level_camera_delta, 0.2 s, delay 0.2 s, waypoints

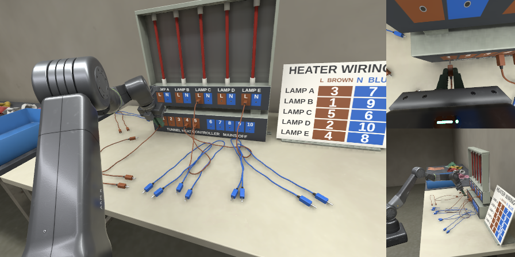R -191 364 797, 15 90 41, 94 0 -35, 12. Base. Camera 430, -4 45 89, 100 9 0

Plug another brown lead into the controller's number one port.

R506499516501502500488
